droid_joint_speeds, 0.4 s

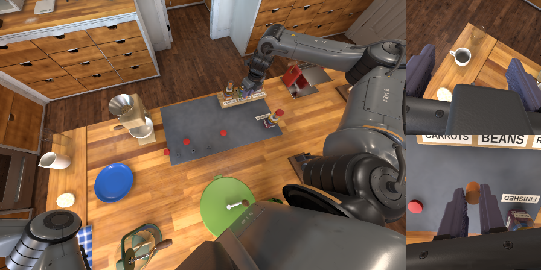R joints 99 77 -110 96 -78 1 -63, 417 -516 1086, 0 0 -100, -17 -99 0, 19. L joints 63 10 22 83 10 -104 -33, 685 472 1423, 71 0 -70, 0 -100 0, 94. Torso joints 582. Base. Head -39 69. Camera 203 -35 1689, 28 -23 -93, -63 -77 0

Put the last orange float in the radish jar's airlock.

[0.27, -0.12, -0.18, -0.81, -0.15, 0.23, -0.59, 0.83, 0.00, 0.00, 0.00, 0.00, 0.00, 0.00, 0.00, 0.00, -0.001, 0.000, 0.000, 0.000, 0.00, 0.00]
